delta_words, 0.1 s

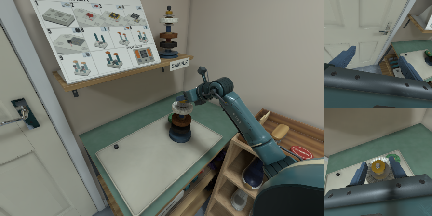R 101 310 585, -46 54 71, 84 0 55, 56. L -530 124 9, -24 48 85, 95 -5 30, 110. Base. Head -27 32. Camera 552, 0 53 85, 100 0 0

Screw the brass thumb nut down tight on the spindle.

R left 1 up 14 away 1 tipnear 1 L right 0 B500500500
